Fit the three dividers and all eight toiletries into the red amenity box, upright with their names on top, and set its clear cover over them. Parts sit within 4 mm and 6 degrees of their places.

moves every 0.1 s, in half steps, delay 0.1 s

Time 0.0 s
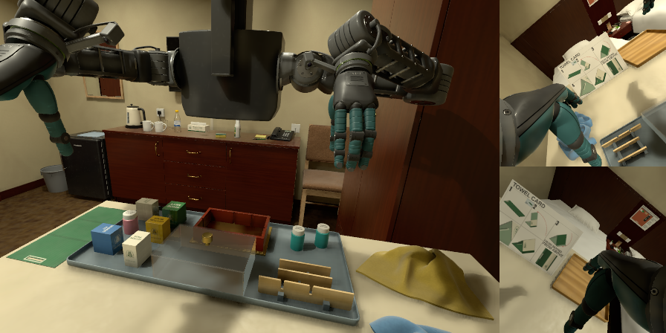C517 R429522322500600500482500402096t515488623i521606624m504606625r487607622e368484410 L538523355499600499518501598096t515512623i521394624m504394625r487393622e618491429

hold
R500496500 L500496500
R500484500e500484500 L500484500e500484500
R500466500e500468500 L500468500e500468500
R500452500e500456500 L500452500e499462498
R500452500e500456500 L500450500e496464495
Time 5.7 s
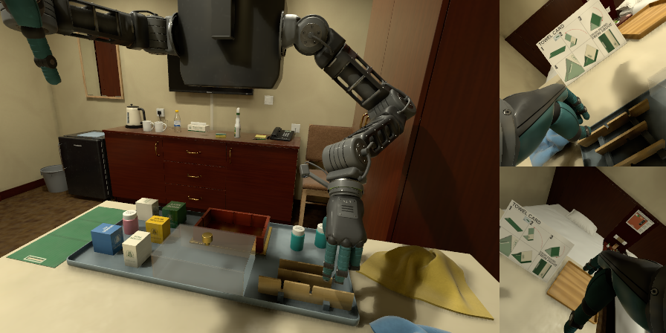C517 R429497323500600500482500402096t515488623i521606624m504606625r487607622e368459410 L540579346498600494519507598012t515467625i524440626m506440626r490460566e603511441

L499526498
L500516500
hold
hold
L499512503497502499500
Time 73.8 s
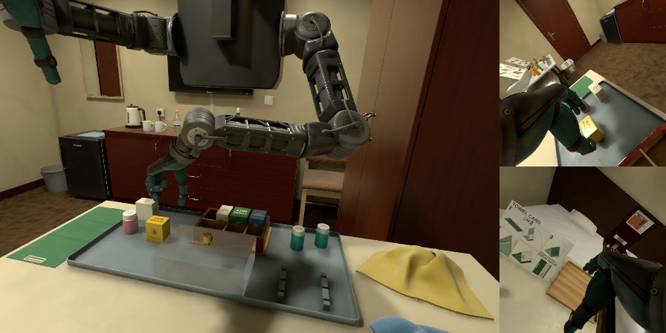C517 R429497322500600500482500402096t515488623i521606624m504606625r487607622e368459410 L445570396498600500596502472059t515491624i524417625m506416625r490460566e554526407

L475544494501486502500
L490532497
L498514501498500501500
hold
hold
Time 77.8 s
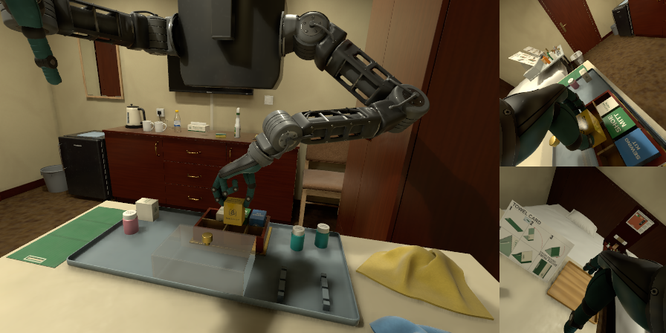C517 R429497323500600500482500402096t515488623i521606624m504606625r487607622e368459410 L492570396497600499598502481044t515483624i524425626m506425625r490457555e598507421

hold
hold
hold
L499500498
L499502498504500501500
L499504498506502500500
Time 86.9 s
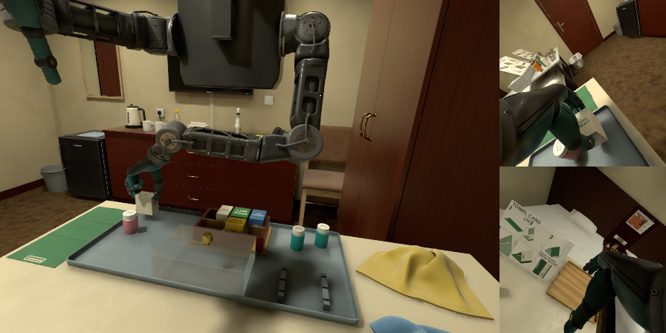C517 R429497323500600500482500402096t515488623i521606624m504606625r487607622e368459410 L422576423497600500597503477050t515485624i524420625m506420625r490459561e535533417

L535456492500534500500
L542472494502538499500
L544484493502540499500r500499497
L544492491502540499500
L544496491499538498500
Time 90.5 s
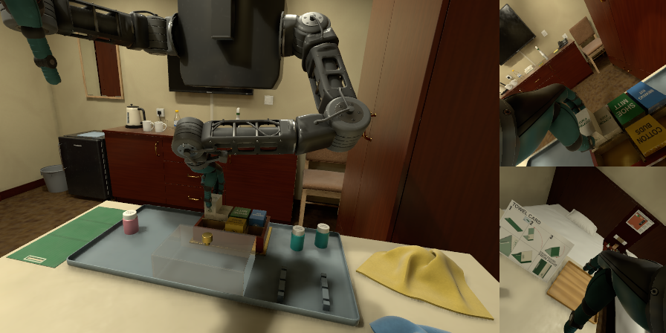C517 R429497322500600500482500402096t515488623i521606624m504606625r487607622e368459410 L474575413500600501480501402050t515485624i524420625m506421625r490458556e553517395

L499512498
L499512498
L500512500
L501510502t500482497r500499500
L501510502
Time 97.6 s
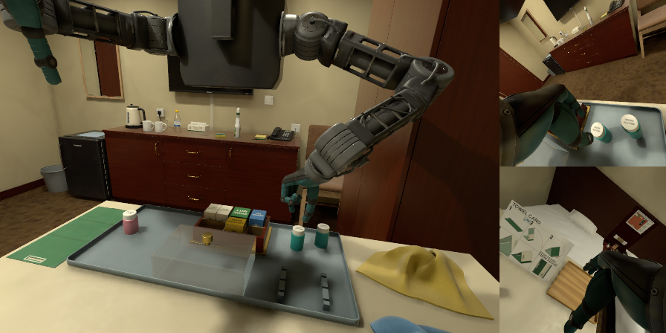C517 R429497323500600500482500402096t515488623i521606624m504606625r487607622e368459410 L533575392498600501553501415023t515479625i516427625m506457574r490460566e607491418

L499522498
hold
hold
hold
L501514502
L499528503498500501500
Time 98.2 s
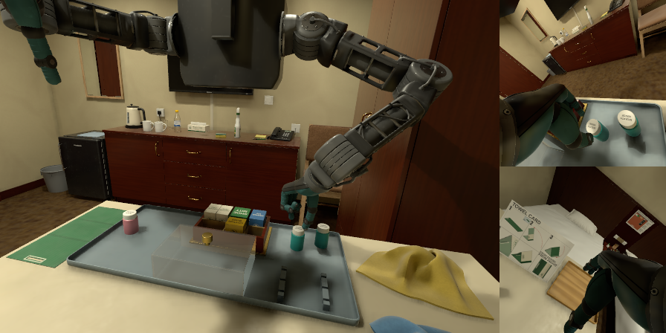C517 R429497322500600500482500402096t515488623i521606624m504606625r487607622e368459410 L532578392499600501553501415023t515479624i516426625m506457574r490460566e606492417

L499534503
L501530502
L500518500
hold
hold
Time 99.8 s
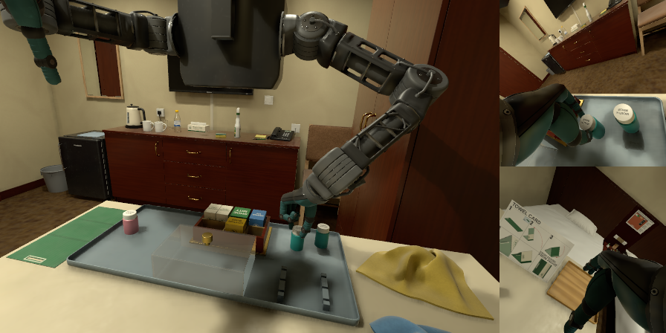C517 R429497322500600500482500402096t515488623i521606624m504606625r487607622e368459410 L532584392498600500553501415014t515474624i515433625m506457574r490460566e605495417

L500476500i501506498m500500497r500500497
L500448500i500508498m500500497r500500497
L501420497m500500497r500500497
L499402498t500492498m500500497r500500497
L485408501i501508498m500500497r500500497
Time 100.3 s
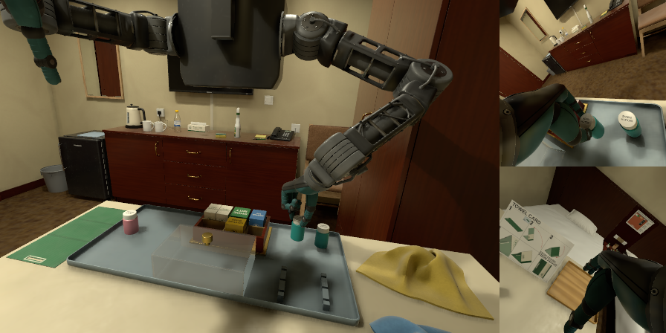C517 R429497322500600500482500402096t515488623i521606624m504606625r487607622e368459410 L532572392498600500553501415012t515472624i515432625m506457569r490460561e609488418

L467428503t501490498i502510498m500500497
L435458508t501489497i502511497m500500497r500499498
L407480507m500500497r500499498
L391494510t501488497i501512497m500499498
L389498509m500499498r500499499e433554447
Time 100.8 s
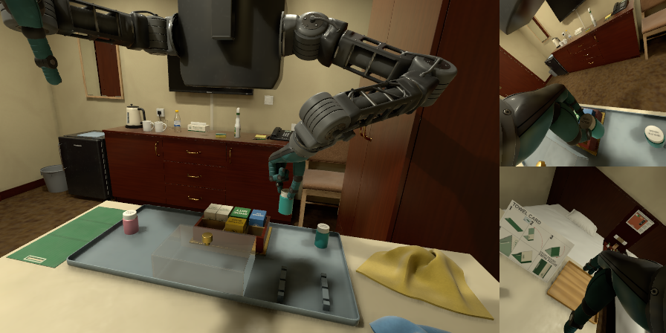C517 R429497322500600500482500402096t515488623i521606624m504606625r487607622e368459410 L517558394498600500553501415012t515471624i515433625m506456564r490459557e602494411

L387500509m500499499
L387500509t501487497i502513497m500499499r500499499
L391502510t501486496i502514496r500499499
L400508511t501484495i503516495
L422528508
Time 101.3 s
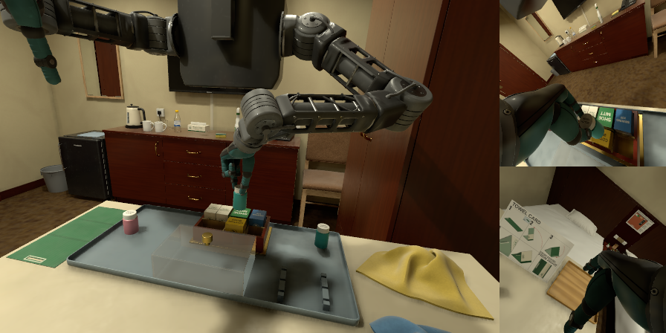C517 R429497322500600500482500402096t515488623i521606624m504606625r487607622e368459410 L488559396499600500553501415012t515471624i515433625m506455563r490458556e581507400

L447550506501500502500t501483495i503516495
L476560504
L492552501
L500532500
hold
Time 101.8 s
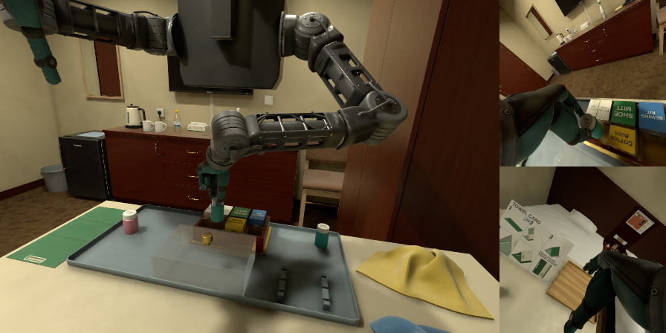C517 R429497323500600500482500402096t515488623i521606624m504606625r487607622e368459410 L478571397498600501553502415012t515471624i516433625m506455563r490457556e573513400

hold
hold
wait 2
L499500498501500496500
L499502496504500492500
L496506495
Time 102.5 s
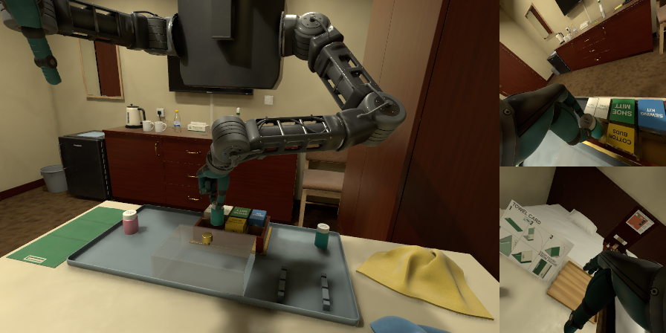C517 R429497323500600500482500402096t515488623i521606624m504606625r487607622e368459410 L478571397500600501553501415012t515471624i516433625m506455563r490457556e572513399

L499510498
L501512502
L500512500
L499510498
L502510499t503483495i502516496
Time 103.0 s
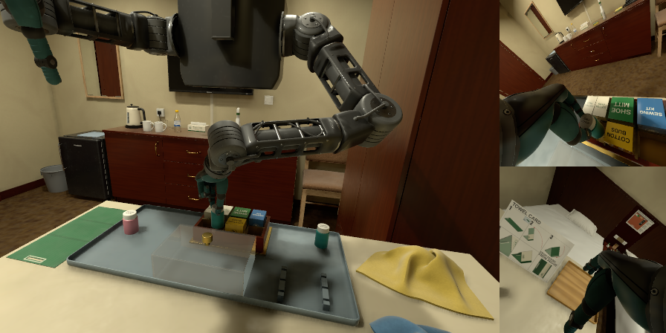C517 R429497323500600500482500402096t515488623i521606624m504606625r487607622e368459410 L478574397501600502553501415012t515471624i516433625m506455563r490457556e571514400

L503510501
L504510501
L504510499
L504512499
L500512500
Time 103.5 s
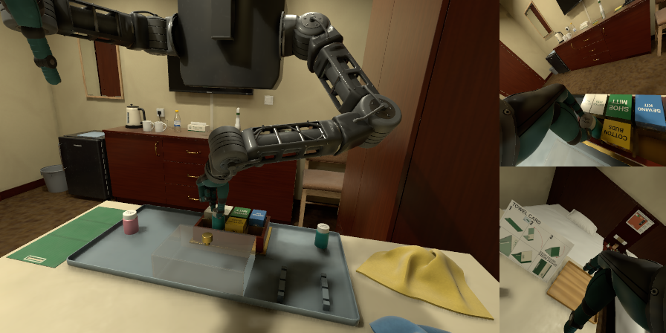C517 R429497322500600500482500402096t515488623i521606624m504606625r487607622e368459410 L479577397501600502553501415012t516471624i515433625m506455563r490457556e571514400

L500510500
L500510500
L500510500
L500512500
L500512500
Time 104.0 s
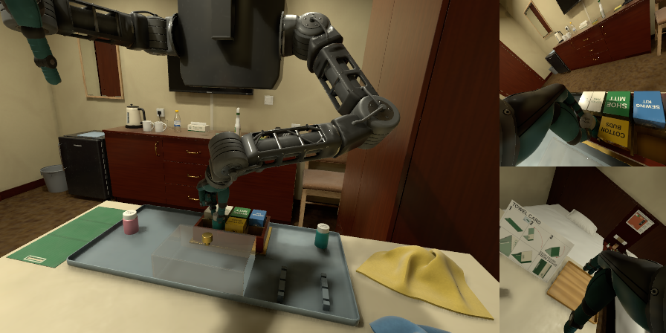C517 R429497322500600500482500402096t515488623i521606624m504606625r487607622e368459410 L479580397501600502553502415012t516471624i515433625m506455563r490457556e570515401

L500510500
L500510500
L500510500
L500510500
L500506500
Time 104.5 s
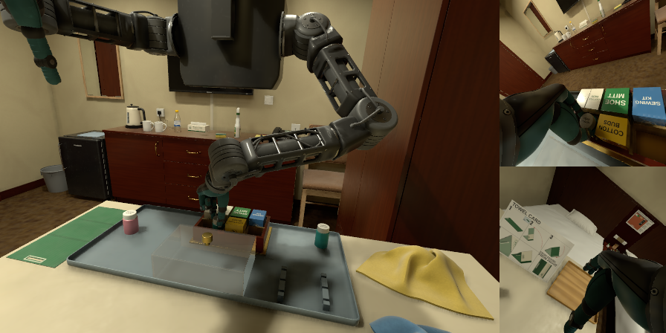C517 R429497322500600500482500402096t515488623i521606624m504606625r487607622e368459410 L479583397501600502553501415012t516471624i515433625m506455563r490457556e570516401

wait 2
Lt500492498i501509498
Lt500499500i500500501
Lt500502500i500498500
Lt500503500i500497500
hold
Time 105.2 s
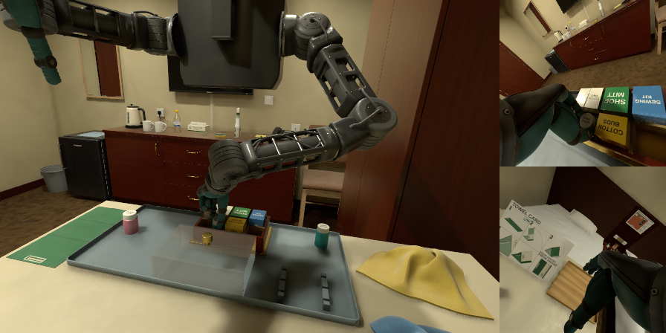C517 R429497322500600500482500402096t515488623i521606624m504606625r487607622e368459410 L479583397501600502553501415015t516473624i515431626m506455563r490457556e570516402

hold
Lt500502500i500501500m500501504r500501503
Li500501500m500501506r500501505
L500488500t500505500i500497500r500501505
L500464500m500500506r500501506
L508444497500498500500m500499504r500501505e519476489
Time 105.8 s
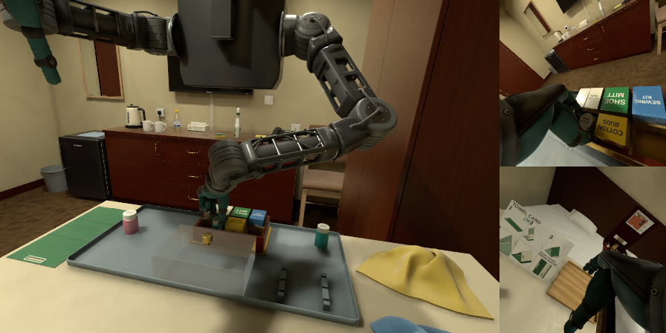C517 R429497323500600500482500402096t515488623i521606624m504606625r487607622e368459410 L479582397501600502553501415020t516477624i515429626m506456568r490459561e570515401

L521436499m500500505r500501504
L547446501500498500500t500501500
L577462501500496500500r500500501
L599480500501496502500
L609492498501496502500
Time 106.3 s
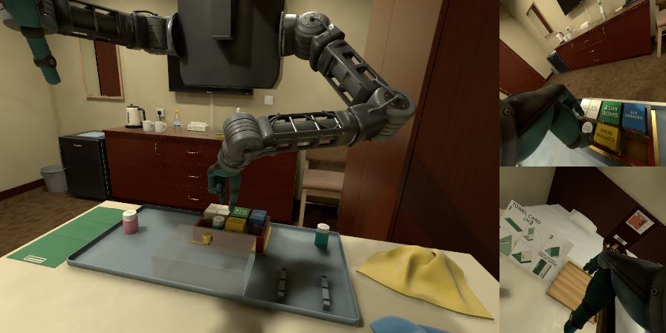C517 R429497322500600500482500402096t515488623i521606624m504606625r487607622e368459410 L491568397501600502555501416024t515479624i515427626m506456574r490460565e586507404

L610500500500494500500
L610502500500494500500
L610502500501494502500
L610500500499494503500
L611500502498496501500
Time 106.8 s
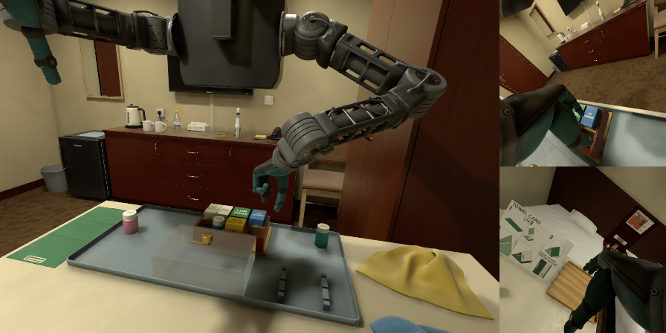C517 R429497322500600500482500402096t515488623i521606624m504606625r487607622e368459410 L520568396499600501559502420024t515480624i515427626m506456574r490460566e607491417

L610502500500496500500
L604512500500496500500
L595526499500496500500
L572538500
L540544501500498500500
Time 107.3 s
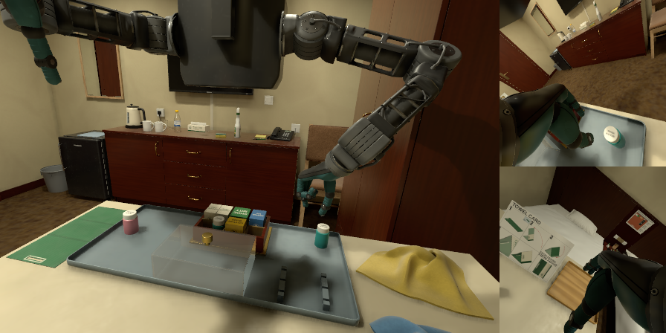C517 R430497323500600500482500402096t515488623i521606624m504606625r487607622e368459410 L549573396498600501562501422024t515480624i515427626m506456574r490460566e615478427

L515536501
L504518501
hold
L500500500
hold
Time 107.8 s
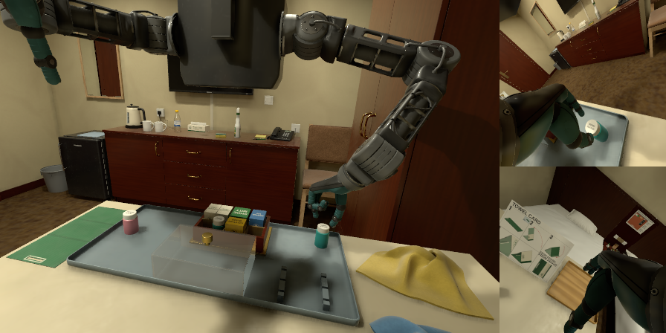C517 R429497322500600500482500402096t515488623i521606624m504606625r487607622e368459410 L551577396498600500563501422024t515480624i515427626m506456574r490460566e615480427

hold
L500516500
L498530501
L499536503
L498530501
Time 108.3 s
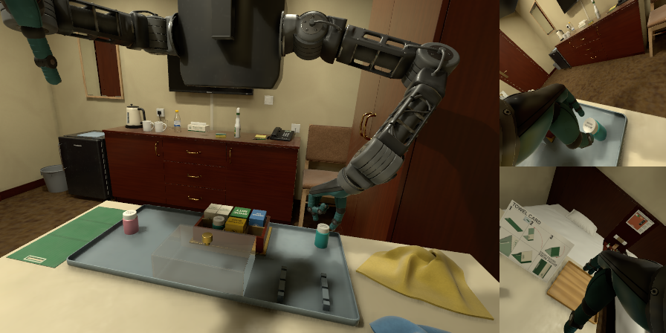C517 R429497322500600500482500402096t515488623i521606624m504606625r487607622e368459410 L550581397498600500563501422024t515480624i515427626m506456574r490460566e614483426

L500518500
hold
hold
Lt500495500i500506500
hold
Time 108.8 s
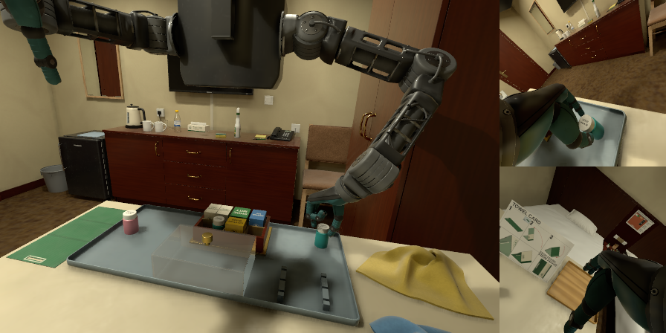C517 R429497322500600500482500402096t515488623i521606624m504606625r487607622e368459410 L550585397498600500563501422022t515479624i515428626m506456574r490460566e613484426

Li500506500
Lt500496500i500506500
Lt500501500i500506500
Lt500498500i500504499
Lt500491498i501509497m500500498r500500499
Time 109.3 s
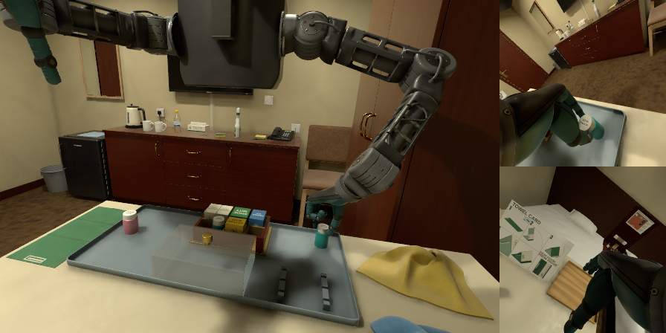C517 R429497322500600500482500402096t515488623i521606624m504606625r487607622e368459410 L550585397498600500563501422017t515477625i515434626m506456574r490460566e613484426

Lt501483496i502514495m500500497r500500497
L500496500t501481495i502515495
L500474500t502481495i503516495m500500497r500500497
L502446499m500500497r500500497
L501416497m500500497
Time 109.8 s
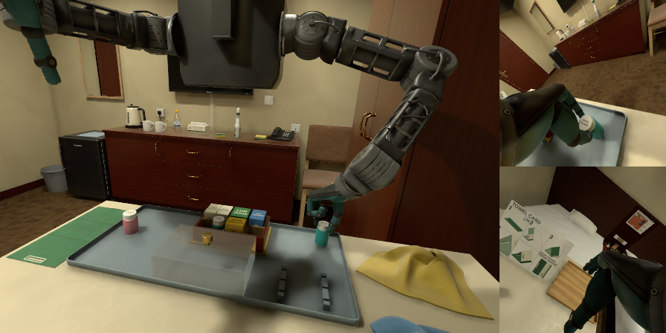C517 R429497322500600500482500402096t515488623i521606624m504606625r487607622e368459410 L550579397498600500563501422014t515474624i516435625m506456570r490460562e614481427

L497400499m500500497r500500497
L483408500
L465428502i501516495m500500497r500499497
L433458502
L406482503m500500497r500499498e479546465
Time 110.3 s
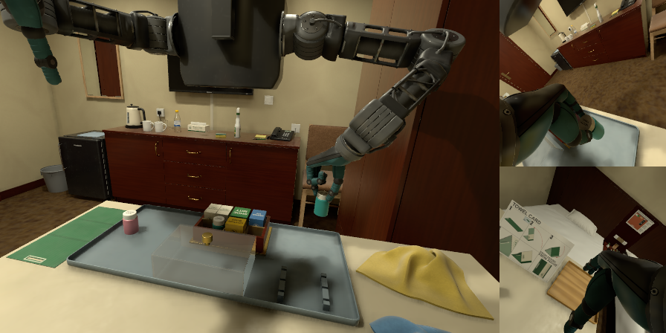C517 R430497322500600500482500402096t515488623i521606624m504606625r487607622e368459410 L543559397499600500563501422014t515474624i515435625m507456565r490459557e616473427

L389496504
L385498504m500499498r500499499
L385500504
L383500504
L383498504
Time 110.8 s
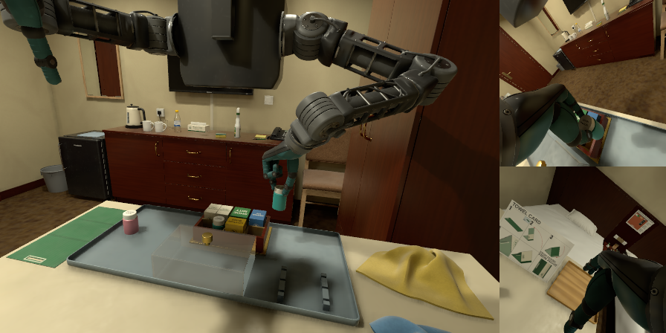C517 R429497322500600500482500402096t515488623i521606624m504606625r487607622e368459410 L513558398498600501563502422015t515474624i515435625m507455563r490458556e604492414

L385498504
L385500504
L385500504e410550448
L387500505e408540454
L395506502e411536463
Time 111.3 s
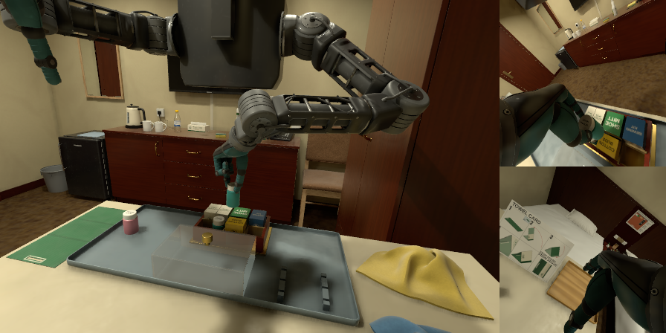C517 R429497322500600500482500402096t515488623i521606624m504606625r487607622e368459410 L483558399499600501562502422015t515474624i515435625m507455563r490458556e581507401

L417528503
L444552503
L473560503
L492554501
L500532500
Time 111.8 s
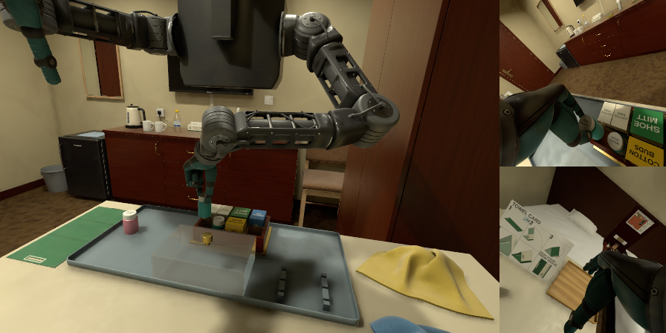C517 R429497323500600500482500402096t515488623i521606624m504606625r487607622e368459410 L470570400498600501563502422015t515474624i515435625m507455563r490458556e569515399

hold
hold
hold
L502500499
L504502499499500498500
L506504498
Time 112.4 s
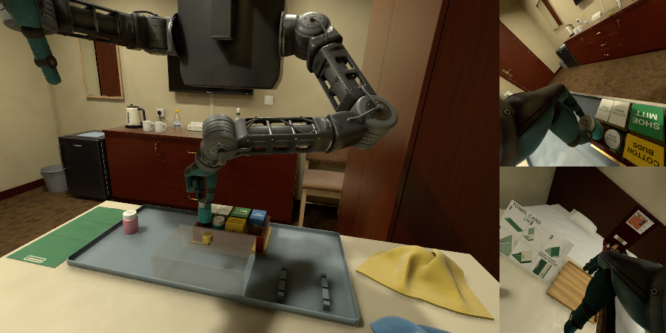C517 R429497322500600500482500402096t515488623i521606624m504606625r487607622e368459410 L470571399498600501563501422015t515474624i515435625m507455563r490458556e569515400

L504508499
L502510499
L498512501
L498512501
L501510502
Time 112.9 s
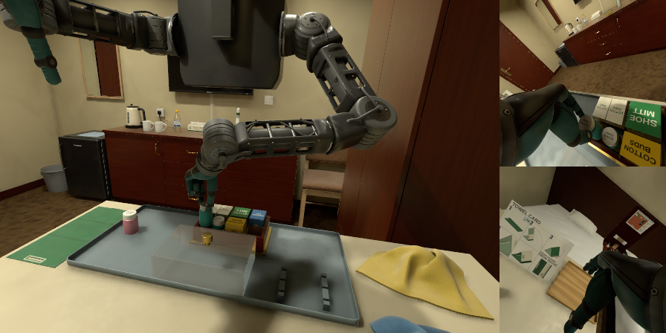C517 R429497322500600500482500402096t515488623i521606624m504606625r487607622e368459410 L470574399499600500563501422015t515474624i515435625m507455563r490458556e569516400

L501510502
L500512500
L500512500
L500510500
L502510499
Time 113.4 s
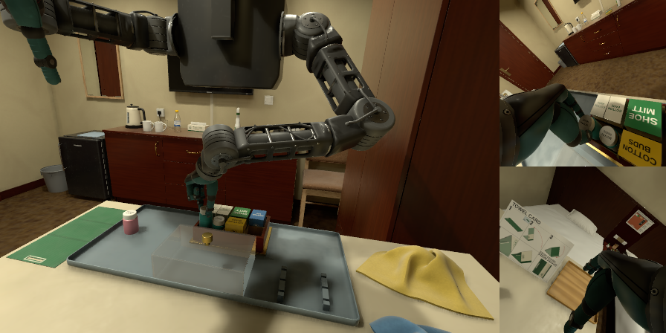C517 R429497322500600500482500402096t515488623i521606624m504606625r487607622e368459410 L470577400499600501563501422015t515474624i515435625m507455563r490458556e568516401

L499510498
L499510498
L500510500
L500512500
L500512500
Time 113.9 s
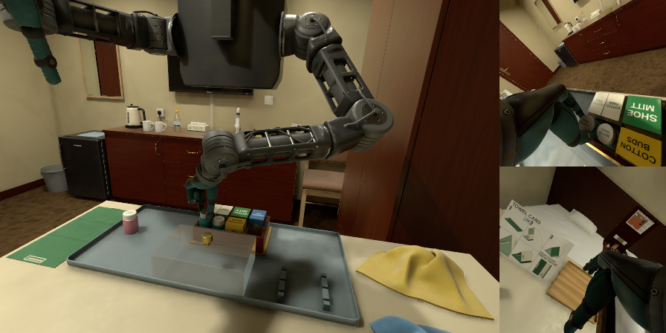C517 R429497322500600500482500402096t515488623i521606624m504606625r487607622e368459410 L470580399499600500563501422015t515474624i515435625m507455563r490458556e568517402

L500512500
L500510500
L500510500
L500510500
L501510502
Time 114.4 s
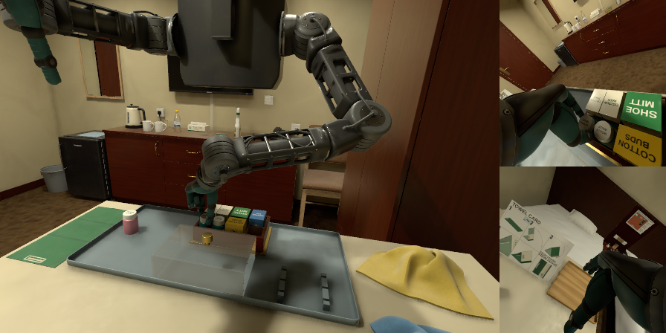C517 R429497322500600500482500402096t515488623i521606624m504606625r487607622e368459410 L470583399499600500563501422015t515474624i515435625m507455563r490458556e567518402

hold
hold
L500500500
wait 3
Lt502484496i502513496r500499500
Lt501493499i501506499
Lt500501500i500499500r500501500
Lt500503500i500497500r500501500
Lt500503500
hold
Lt500503500i500496500m500500501r500500501
L500482500t500504500i500493500m500501505r500501505
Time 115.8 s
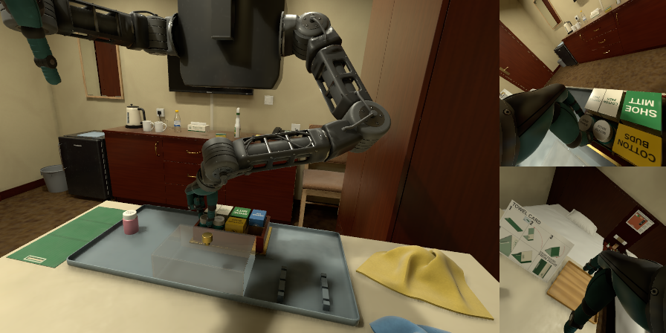C517 R429497322500600500482500402096t515488623i521606624m504606625r487607622e368459410 L470583399499600500563501422020t515478624i515432625m507455563r490458556e567518402

L498460501500498500500m500502507r500502506
L487450500500486500500m500502508r500502506
L471454502500472500500m500500506r500501505
L456466502500464500500m500500504
L448480503500462500500r500500502
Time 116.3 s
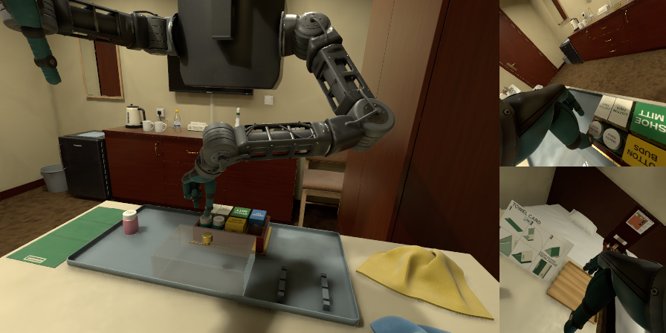C517 R429497322500600500482500402096t515488623i521606624m504606625r487607622e368459410 L466573400499600500572501431026t515481624i515425625m507457572r490460564e568517402

L448490503500462500500r500500501
L451496504500462500500m500500501
L454498503501460502500
L456500502501460502500
L458500502498460501500
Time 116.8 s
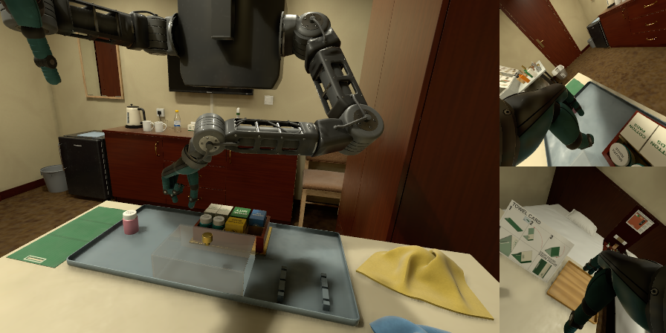C517 R429497322500600500482500402096t515488623i521606624m504606625r487607622e368459410 L453571400498600501592502461026t515481624i515425625m507457574r490460566e563522405

L456500502498462501500
L456500502500462500500
L458500502500460500500
L458500502498460501500
L459500504499460503500
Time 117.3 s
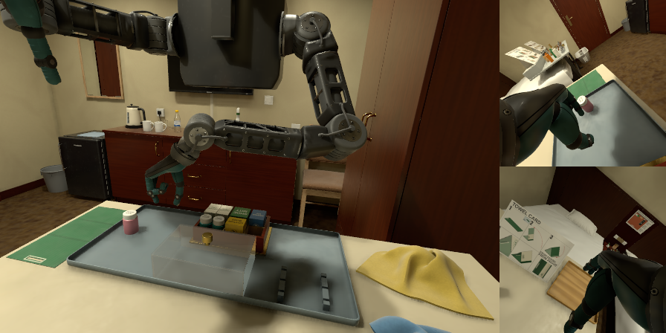C517 R429497322500600500482500402096t515488623i521606624m504606625r487607622e368459410 L442571401498600500600502495026t515481624i515425625m507457574r490460566e555528411

L457500504499460503500
L454500503498462501500
L453500504500462500500
L450502502500460500500
L448504503498460501500
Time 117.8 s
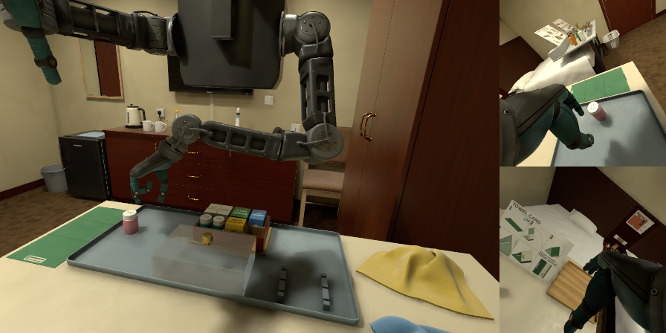C517 R429497322500600500482500402096t515488623i521606624m504606625r487607622e368459410 L430571402497600500595503531026t515481624i515425625m507457574r490460566e542535421

L444510504498462501500
L451520504498470501500
L461528503498480501500
L479522501
L492510501500498500500
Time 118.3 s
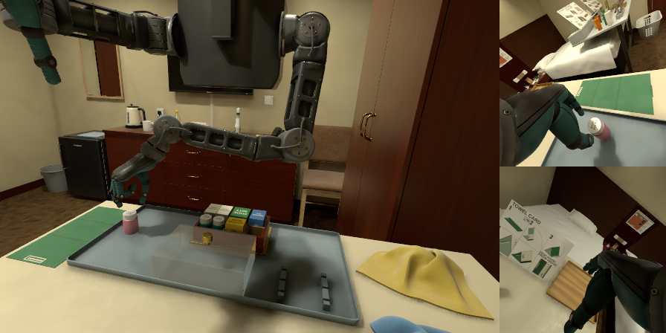C517 R429497322500600500482500402096t515488623i521606624m504606625r487607622e368459410 L418576402497600498584503555026t515481624i515425625m507457574r490460566e530537429

hold
hold
L502516499
L502532499499498498500
L502538499
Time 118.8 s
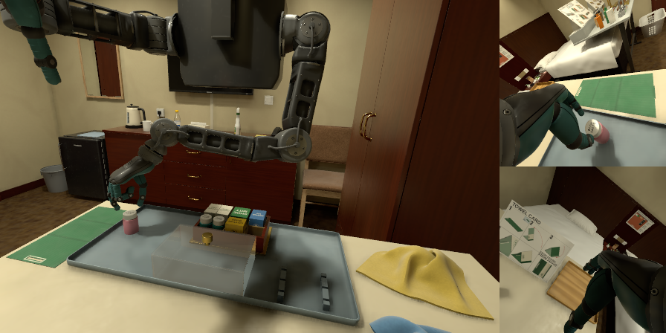C517 R429497322500600500482500402096t515488623i521606624m504606625r487607622e368459410 L418579402498600498583503555026t515481624i515425625m507457574r490460566e529537429

L500532500
L500520500
hold
hold
Lt500495500i500505500
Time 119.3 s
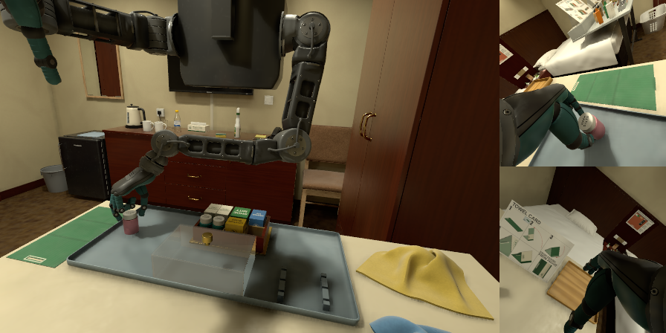C517 R429497322500600500482500402096t515488623i521606624m504606625r487607622e368459410 L418584402498600498583503556026t515481624i515425625m507457574r490460566e529538430

hold
Lt500495500i500505500
Lt500496500i500505500
Lt500496500i500505500
Lt500499500i500502500
Lt500494498i501507498m500500499r500500499
